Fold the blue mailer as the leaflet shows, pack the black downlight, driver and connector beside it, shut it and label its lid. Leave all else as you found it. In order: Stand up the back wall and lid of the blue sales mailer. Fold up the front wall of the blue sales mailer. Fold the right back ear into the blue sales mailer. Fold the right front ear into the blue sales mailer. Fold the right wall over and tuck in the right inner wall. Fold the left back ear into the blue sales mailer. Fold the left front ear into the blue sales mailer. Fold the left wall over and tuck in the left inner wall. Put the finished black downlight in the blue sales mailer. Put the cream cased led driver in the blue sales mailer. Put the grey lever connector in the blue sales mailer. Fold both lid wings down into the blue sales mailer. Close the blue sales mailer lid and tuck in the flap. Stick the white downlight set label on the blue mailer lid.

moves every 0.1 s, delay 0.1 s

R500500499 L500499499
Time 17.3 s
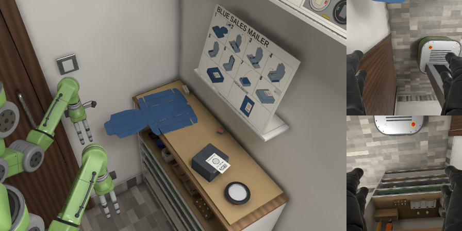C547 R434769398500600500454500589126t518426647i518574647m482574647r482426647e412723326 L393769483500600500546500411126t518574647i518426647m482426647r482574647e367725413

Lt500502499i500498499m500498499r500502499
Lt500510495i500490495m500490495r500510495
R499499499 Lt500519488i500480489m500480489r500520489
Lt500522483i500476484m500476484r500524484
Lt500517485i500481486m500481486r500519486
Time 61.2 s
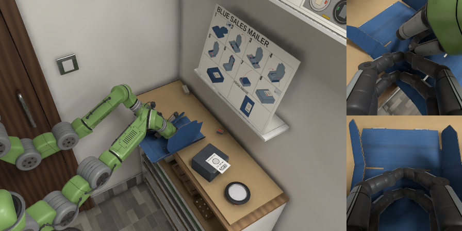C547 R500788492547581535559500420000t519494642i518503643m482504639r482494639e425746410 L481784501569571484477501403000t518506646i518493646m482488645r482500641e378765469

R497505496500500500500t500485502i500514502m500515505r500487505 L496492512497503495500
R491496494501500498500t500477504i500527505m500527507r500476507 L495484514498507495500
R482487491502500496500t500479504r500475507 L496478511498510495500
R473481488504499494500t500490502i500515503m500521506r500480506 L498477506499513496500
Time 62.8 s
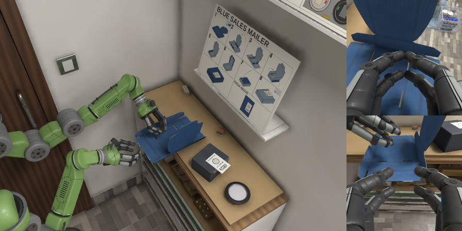C547 R451773450577540549553500415032t519476646i518524647m482524646r482476646e379787354 L481771479554562444428500431000t518506647i518493648m482494647r482507647e385752472

R495500493i500499500m500499500r500501500 Lt500480488i500529481m500526483r500474483
R500500500500501500500 Lt500487493i500519489m500516491r500485491
Lt500495498i500509496m500505497r500495497
Lt500499499i500504498m500500499r500500499
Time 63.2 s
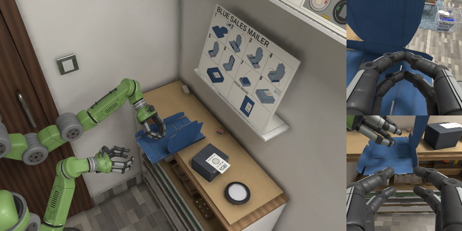C547 R449773447579537548552500415030t519477647i518523647m482523646r482477646e379787352 L481771476554562443427500432000t518505646i518494647m482495646r482506645e385752471

Li500504498
Lt500498498
R499499498 L498498499i500504498
L498498499
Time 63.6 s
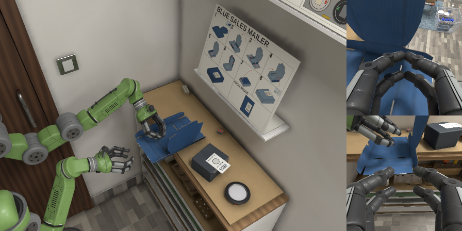C547 R448773447579537548552500414030t519477647i518523647m482523646r482477646e379787352 L481771476554562443427500432000t518506646i518494647m482494645r482507645e385752471

Lt500498499
Lm500502499
hold
hold
Lr500497499 B504502500
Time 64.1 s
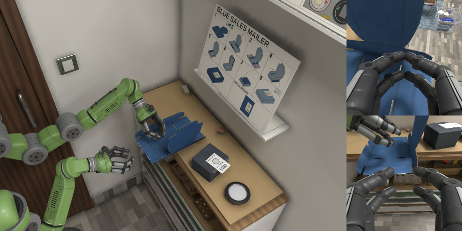C547 R448773447579537548552500414030t519477647i518523647m482523646r482477646e379787352 L481771476554562442427500432000t518507646i518494646m482494645r482507645e384752471

Lm500503499 B515508501
L499500500 B529515501
B540521502
B544523502
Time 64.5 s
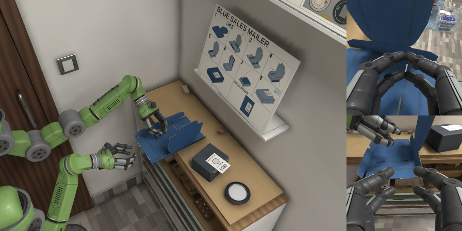C547 R452772453579537548552500415030t519477647i518523647m482523646r482477646e382787358 L484770482554562443427501432000t518507646i518494646m482494645r482507645e388752477

Li500503498 B542522502
B534517501
B521511501
hold
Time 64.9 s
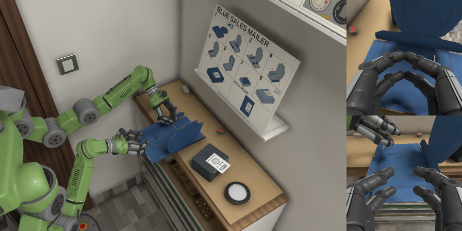C547 R463773472579538548552500415030t519477647i518523647m482523646r482477646e393787376 L495771501554562443427500431000t518507646i518494646m482494645r482507645e398752495

hold
hold
hold
hold
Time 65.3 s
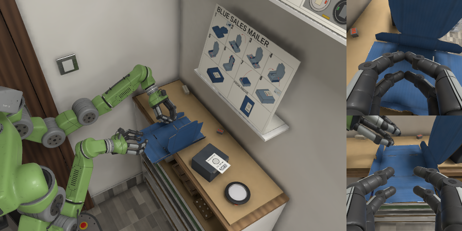C547 R461772470579537549552500415030t519477647i518523647m482523646r482477646e393787376 L493770499554562443427501431000t518507646i518494646m482494645r482507645e397752495

hold
Lr500497499
hold
Lm500504499
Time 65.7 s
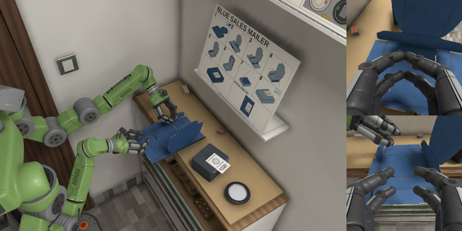C547 R462773471579537549552500415030t519477647i518523647m482523646r482477646e393787376 L494771500554562443427500431000t518507646i518494646m482494645r482507645e398752495

Lr500496499
Rt500498499i500502500m500502500r500498500 L501501499i500504499
R504500499500499500500t500492499i500508500m500508500r500492500 L512511493502501501500
R507499497500498500500t500487500i500513500m500513500r500487500 L525522487503502503500
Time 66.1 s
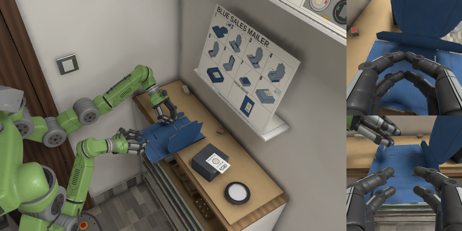C547 R463773471579537549553500415035t519474646i518525647m482525646r482475646e393787376 L496772499553563443427500432000t518507646i518494646m482494646r482507645e399752495

R508499496t500484500i500517500m500516500r500484500 L527526484503502503500
R506499497500499500500t500483500i500518500m500518500r500482500 L521525486503501503500
R503499499500499500500t500483500i500518500m500518500r500481500 L515524488503501502500
R501499499t500485500i500516500m500516500r500484500 L513522490503501501500
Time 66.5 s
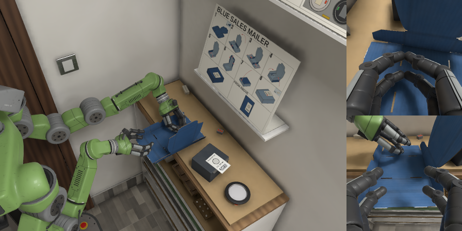C547 R465773470578538550554500416076t519453647i518546647m482545647r482454647e393787375 L505783494549567444425499434000t518507646i518494646m482494646r482507646e407750493

L508519493
L503515497
L499511499m500503499r500497499
Rr500499500
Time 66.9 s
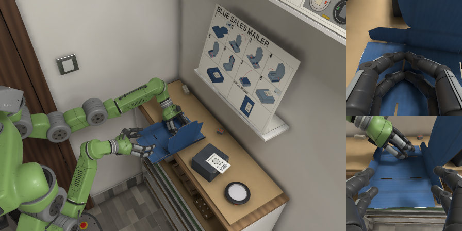C547 R465772470578537551555500416095t519444647i518556647m482555647r482445647e393787375 L507787492549568445425501434000t518507646i518494646m482494645r482507645e409751492

hold
hold
R501500500
hold
R501500500 Lm500502500
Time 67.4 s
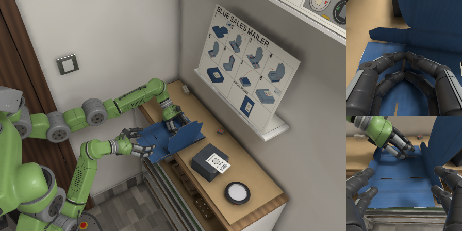C547 R466773470578537550554500416095t519444647i518556647m482555647r482444647e393787376 L508787492549568445425501434000t518507646i518494646m482495645r482507645e409751492

R502500501
hold
R501500501
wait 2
R513500490505500506500
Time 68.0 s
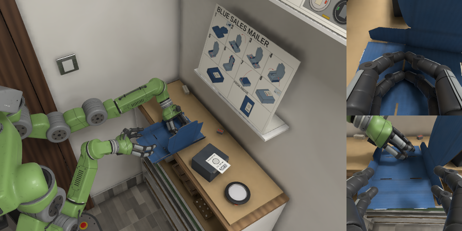C547 R466773470578537550554500416095t519444647i518556647m482555647r482444647e393787376 L508787492549568445425501434000t518507646i518494646m482495645r482508645e409751492

R525499480509501512500 Lr500497500
R531500478510500513500
R530502484509499511500
R529505492507499508500 Lm500501499
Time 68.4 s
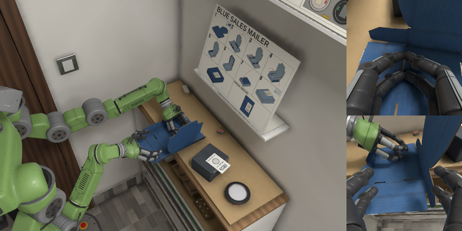C547 R474773464573542554553515417096t519444646i518556647m482555647r482444647e393786375 L508787492549568445425501434000t518507646i518494646m482495645r482508645e409751492

R527507498505499506500
R524508505504498503500
R520508510503497502500
R515508515 Lr500498500
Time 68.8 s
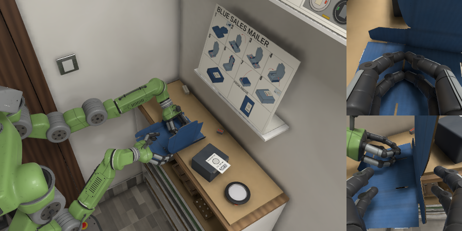C547 R485775463568544559553526420096t519444646i518556647m482555647r482444647e397786378 L508787492549568445425501434000t518507646i518494646m482494645r482507645e409751492

R510506518
R505504519500499500500 L499510500500500501500
R501502518
R498499516
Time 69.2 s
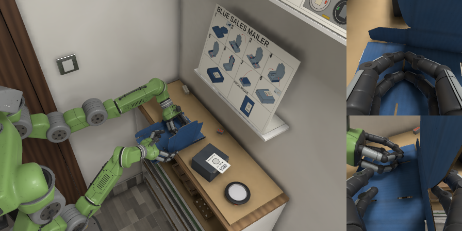C547 R489778471566544561555528421096t519444646i518556647m482555647r482444647e402785383 L508787492549568445425501434000t518507646i518494646m482494644r482507645e409750492

R495497513
R495497508
R498499503
hold
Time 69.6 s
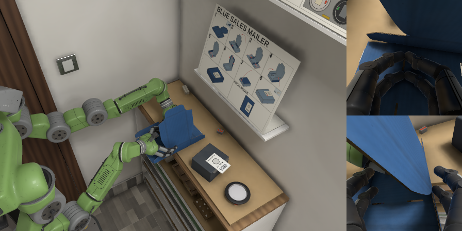C547 R488777476566544561555528421096t519444646i518556647m482557646r482444647e402785385 L508787492549568445425501434000t518507646i518494646m482494644r482507645e409750492

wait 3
Rm500498501
hold
hold
Rm500498500
hold
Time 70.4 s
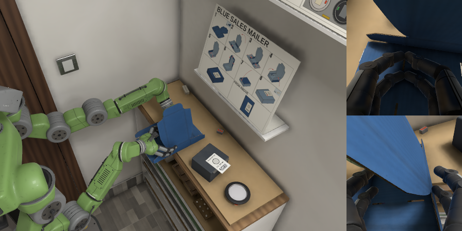C547 R488777476566544562555528421096t519444646i518556647m482556647r482444647e402785385 L508787492549568445425501434000t518507646i518494646m482494644r482507645e409750492

R500500499m500498500
R498497490
R495494481500501500500
R487492478498502499500m500500499 Lm500501500
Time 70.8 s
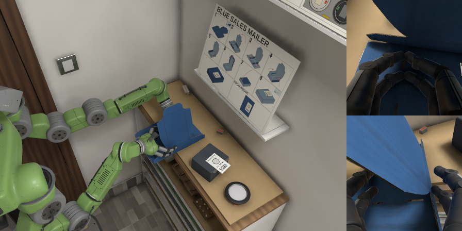C547 R488777474566544562555528421096t519444646i518556647m482555647r482444647e402785384 L508787492549568445425501434000t518507646i518494646m482495644r482508645e409750492

R479492482497503497500m500501500
R471493489495503494500
R467495497492503492500
R463497507489501488500
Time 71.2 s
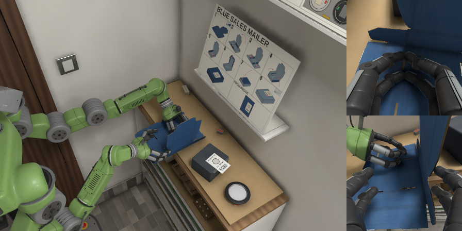C547 R480773466569543558554522419096t519444646i518556647m482556647r482444647e396785378 L508787492549568445425501434000t518507646i518494646m482494644r482507645e409750492

R463500515487500484500
R475501513491500488500
hold
hold
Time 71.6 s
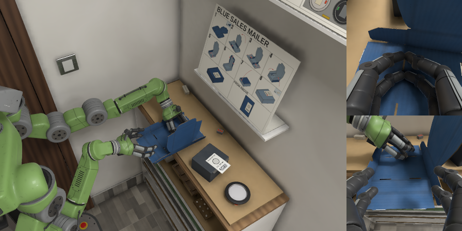C547 R466773470577537551555500416096t519444646i518556647m482556647r482444647e393787376 L508787492549568445425501434000t518507646i518494646m482494645r482507645e409750492

hold
R503507504501500498500
R506513507503500496500
R507517509504499495500
